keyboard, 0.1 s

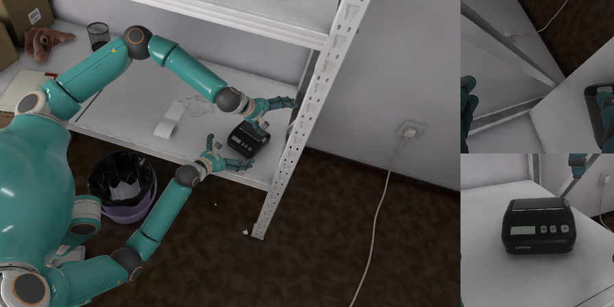R 102 922 722, 60 32 73, 78 -1 -63, 126, tips 0 -89 136, 12 88 138, -12 88 138. L 240 799 769, 75 58 31, -54 81 -22, 126, tips 0 75 145, 12 -74 147, -12 -74 147. Camera 981, 8 79 60, 99 -11 0

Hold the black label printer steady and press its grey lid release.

-
